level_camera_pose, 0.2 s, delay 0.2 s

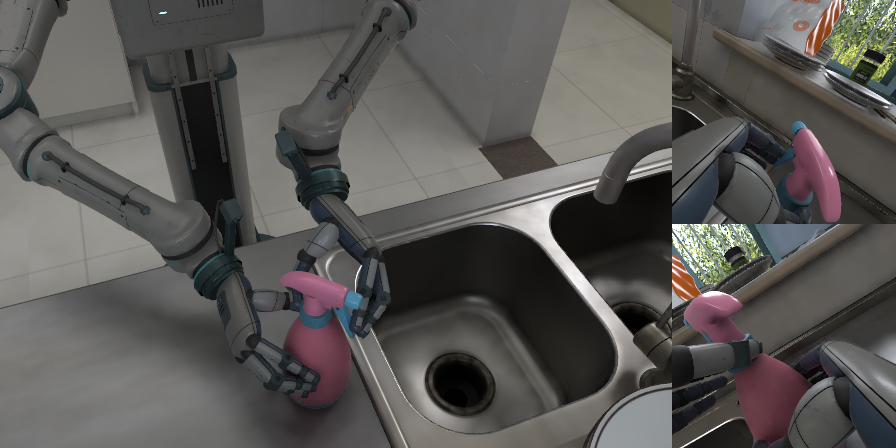R -18 630 404, 93 34 -13, -13 0 -99, 72, tips 16 8 123, 21 95 122, 4 95 123, -13 96 120, -28 92 103. L -5 555 402, -37 47 -80, -92 -3 40, 59, tips 16 -15 122, 21 -87 123, 4 -93 124, -12 -92 119, -28 -91 103. Camera 713, 1 72 69, 100 -1 0
R496658351593534487487500401072t500500500i500500500m500500500r500500500l500500500 L499639350463547420408497540059t500500500i500500500m500500500r500500500l500500500

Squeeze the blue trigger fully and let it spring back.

R496658351593534488487500401057t499535492i499487502m501484500r500495501 L499639350463547420408497540044t501471492i500521500m500509499r500506500l500503501
